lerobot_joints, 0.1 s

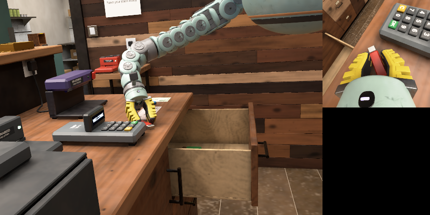R joints -60 22 -11 2 40 -26 81, 163 480 238, -73 15 -67, 19 98 1, 22. Torso joints 702. Camera -639 874 513, 84 -48 -26, -51 -86 -8
{"j1.pos": -59.6, "j2.pos": 21.9, "j3.pos": -11.5, "j4.pos": 1.9, "j5.pos": 40.2, "j6.pos": -25.6, "j7.pos": 80.9, "grip.pos": 26, "t1.pos": 702.1}

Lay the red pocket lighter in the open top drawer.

{"j1.pos": -59.5, "j2.pos": 21.8, "j3.pos": -11.6, "j4.pos": 1.9, "j5.pos": 40.0, "j6.pos": -25.5, "j7.pos": 81.0, "grip.pos": 6, "t1.pos": 701.9}
